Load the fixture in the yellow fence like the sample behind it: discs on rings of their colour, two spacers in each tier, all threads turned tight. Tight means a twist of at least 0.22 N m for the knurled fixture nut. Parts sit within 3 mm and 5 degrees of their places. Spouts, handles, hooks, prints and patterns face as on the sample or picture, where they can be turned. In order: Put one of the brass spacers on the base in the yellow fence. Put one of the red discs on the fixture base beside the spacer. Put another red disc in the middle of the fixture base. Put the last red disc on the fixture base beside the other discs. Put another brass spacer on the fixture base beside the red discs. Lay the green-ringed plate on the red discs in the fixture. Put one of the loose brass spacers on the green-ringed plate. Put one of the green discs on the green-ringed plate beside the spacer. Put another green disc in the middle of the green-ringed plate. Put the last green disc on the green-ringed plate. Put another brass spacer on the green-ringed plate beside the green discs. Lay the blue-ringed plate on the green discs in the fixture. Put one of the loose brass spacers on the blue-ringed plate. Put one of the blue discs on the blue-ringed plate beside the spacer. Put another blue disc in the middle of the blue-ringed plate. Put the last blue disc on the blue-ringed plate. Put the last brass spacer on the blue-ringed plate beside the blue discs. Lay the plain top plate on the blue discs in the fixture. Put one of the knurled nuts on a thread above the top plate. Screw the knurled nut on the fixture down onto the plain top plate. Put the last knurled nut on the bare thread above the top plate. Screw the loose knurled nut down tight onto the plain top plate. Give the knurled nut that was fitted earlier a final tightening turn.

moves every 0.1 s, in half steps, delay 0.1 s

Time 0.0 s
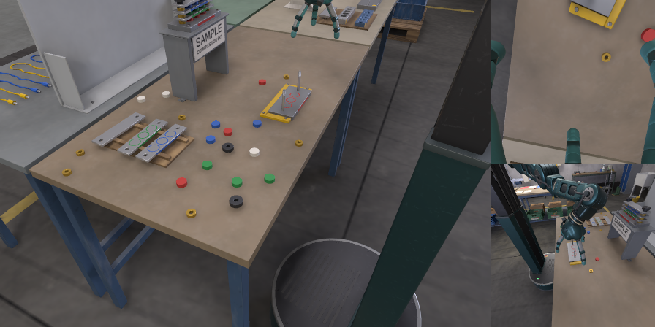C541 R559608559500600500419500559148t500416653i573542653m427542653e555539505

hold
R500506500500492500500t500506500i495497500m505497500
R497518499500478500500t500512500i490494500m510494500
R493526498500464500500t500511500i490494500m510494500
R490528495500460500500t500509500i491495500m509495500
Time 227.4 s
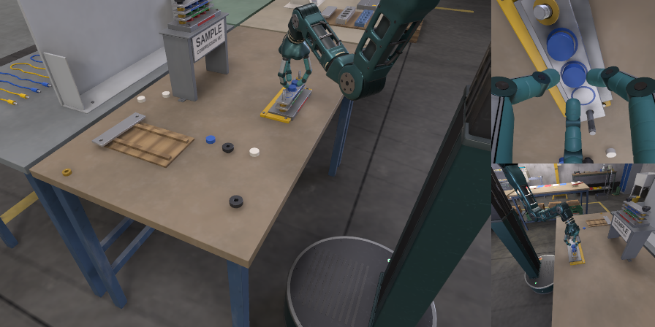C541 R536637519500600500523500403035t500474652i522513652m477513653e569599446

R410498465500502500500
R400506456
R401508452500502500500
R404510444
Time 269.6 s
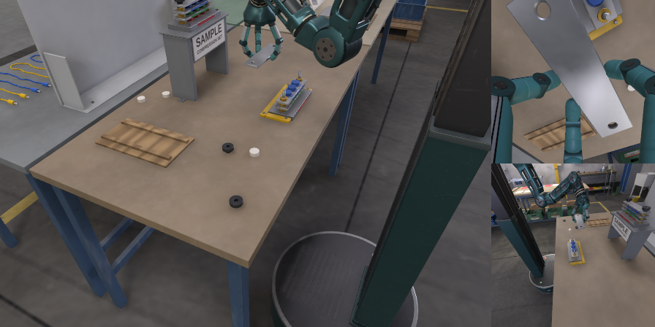C541 R511608508500600500504500400045t500476650i539523653m480512649e552578446

R585552545502498499500
R577558542
R566560535
R544556522
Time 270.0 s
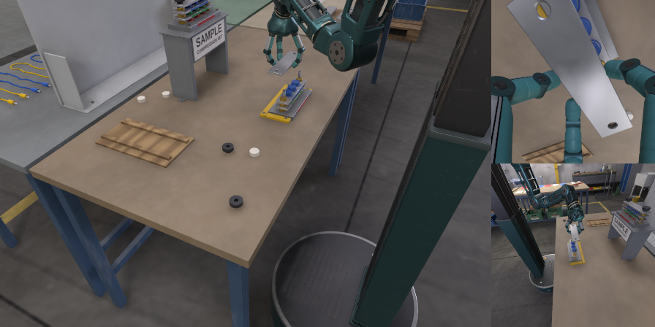C541 R528619518500600500505500400045t500476650i539523653m480512649e560579444

R524544512
R508524504
hold
hold
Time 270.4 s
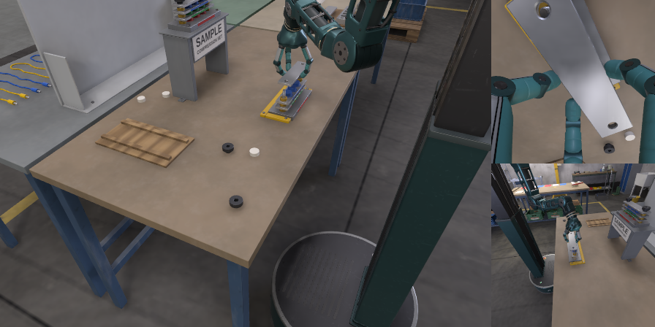C541 R535629521500600500505500400045t500476650i539523653m480512649e562579443

hold
hold
R496502501499498496500
R494508502500498494500
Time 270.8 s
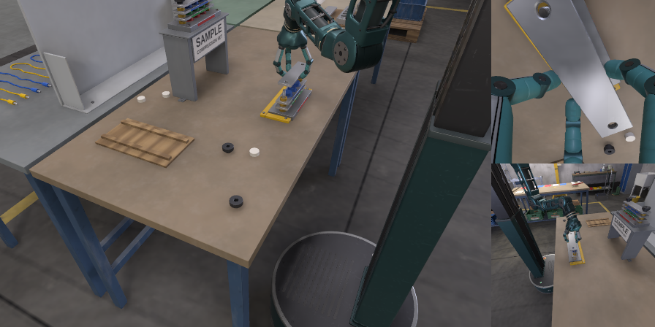C541 R535629521500600501505501400045t500476650i539523653m480512649e562579443

R493512505502498493500
R494514502502498495500
R496514501
R498514501499500498500
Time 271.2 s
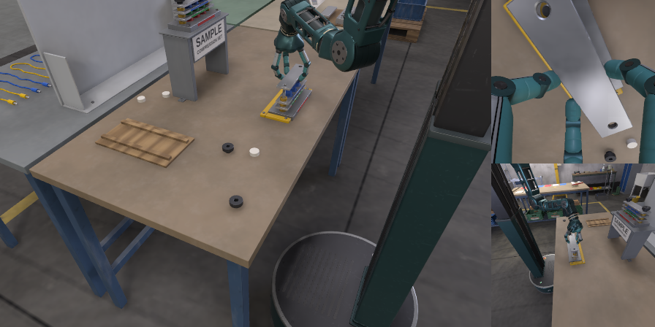C541 R533633522504600501507501400045t500476650i539523653m480512649e561579444

R500512500
R500510500
R500506500
Rt500506497
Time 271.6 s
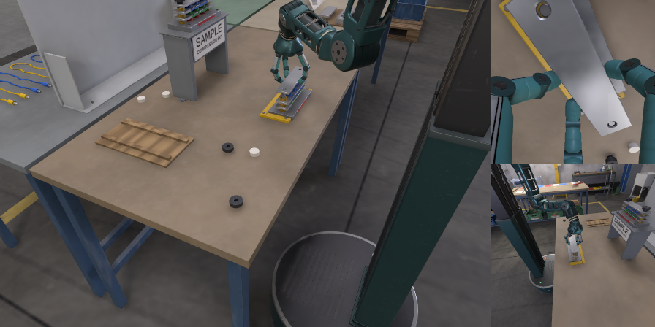C541 R533636522505600501507500400045t500477650i539523653m480512649e561579444

hold
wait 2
R500508500
R499522498502500499500t500504498i483490496m508496497
R499524498t500501500i494497499m503498499
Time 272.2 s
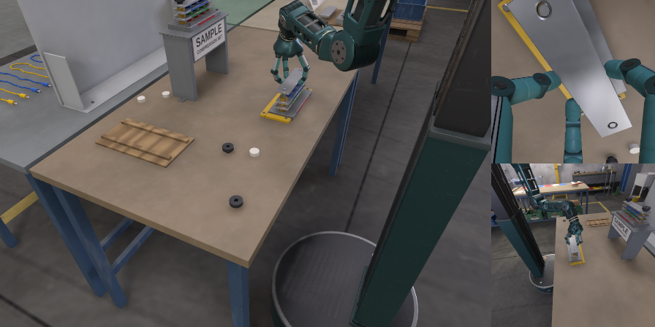C541 R533637522504600501506501400045t500477649i539523653m480512649e561579444

R500514500t500499500i501500500m499500500
R500504500t500499500m499501500
Rt500498500i501500500m498501500
Rt500497500i501501500m498501500
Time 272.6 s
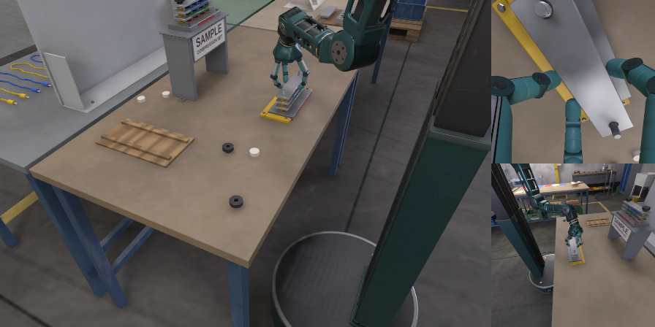C541 R533640522505600502506501400048t500476650i542524653m479512650e561579444

Rt500491501i504502500m492504501
Rt500482502i509505500m482510502
Rt500480502i510506499m481511502
Rt500485501i506503499
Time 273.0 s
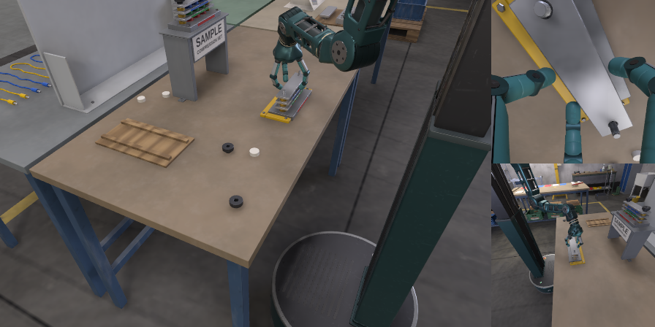C541 R533640522505600502506501400063t500466651i546526653m472516651e561579444

Rt500492501i501500500
R500494500499500503500i497499500
R500476500498500507500i496498500
R499460496499500509500t500504500m503498500
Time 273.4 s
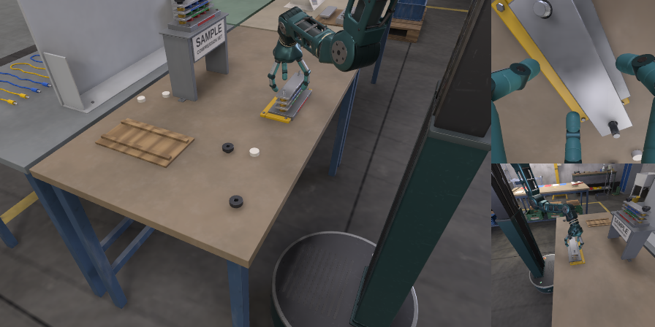C541 R533640522504600501507501400087t500451652i550529653m458524652e561579444

R492458484t500510500i493496500m508495501
R477468466499500503500t500512500i490494500m510494500
R456480439t500512500i490494500m510494500
R440488420t500511500i490494500m510494500
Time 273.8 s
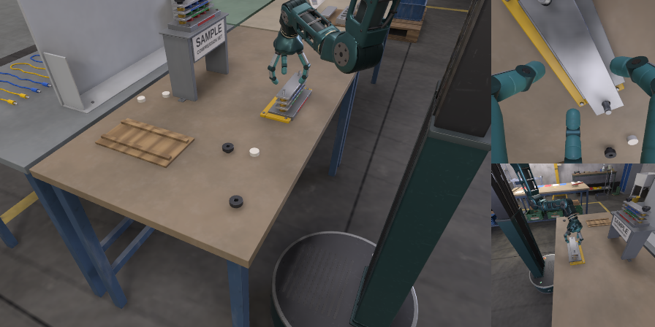C541 R531632518500600501506501400072t500459653i544525652m464521653e562580441

R434494409t500505500i490494500m504498500
R434496407498502501500t500504500i490494500m504498500
R433498405i499499500
R433500405t500507498i496498498m508495498
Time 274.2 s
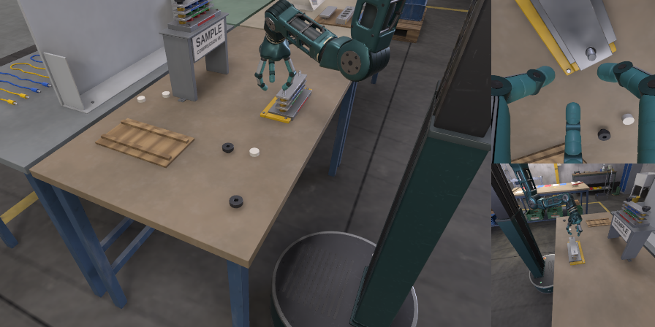C541 R518630501500600501506501400050t500469653i532518652m472516652e563580434

R432502408t500501500i497498500m501499500
R432504408498502501500t500499500
R431506406
R431506406
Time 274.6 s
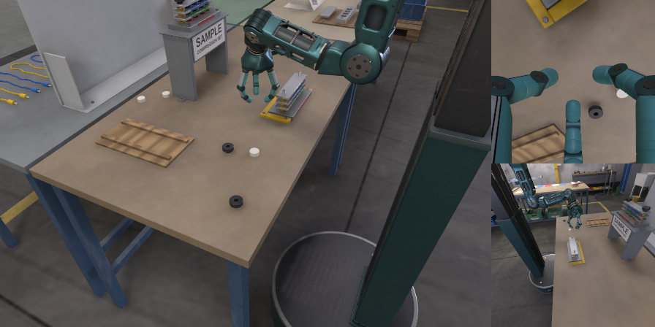C541 R504631482500600501505501400043t500472652i528516652m475514652e563580432

R432508408i498499500
R435510411
R442514419497502499500
R454522438
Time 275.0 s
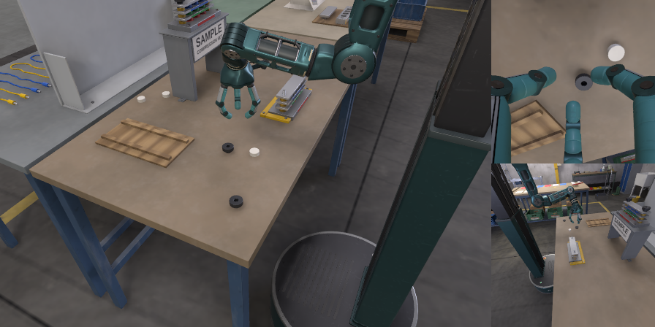C541 R490632463500600501505501400043t500470652i526515652m474515652e556580432

R472542466
R491556486
R499558498
R500546500
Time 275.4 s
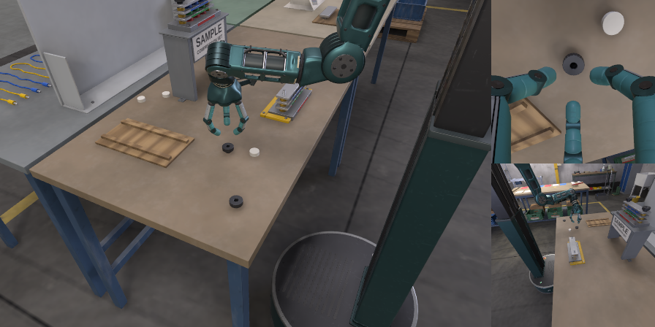C541 R484640454501600500504500400043t500470652i526515652m474515652e550579431

R500524500501500502500
hold
R500500500
hold
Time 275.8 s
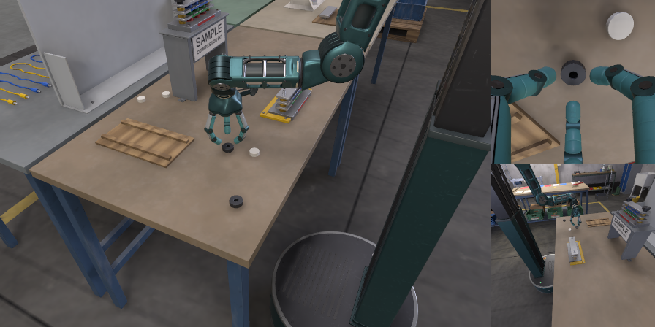C541 R484646454500600500504500400043t500470652i526515652m474515652e550579431

R501506502
R501524502
R500542500t500504500i497498500m503498500
R500544500t500505500i496498500m504498500
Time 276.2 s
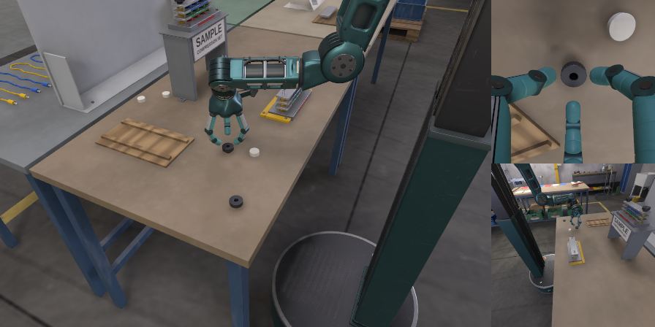C541 R484648454500600500504500400043t500470652i526515652m474515652e549579431

R500534500i496498500
R500518500t500505500i496498500m504498500
Rt500505500i496498500m504498500
Rt500505500i496498500m504498500
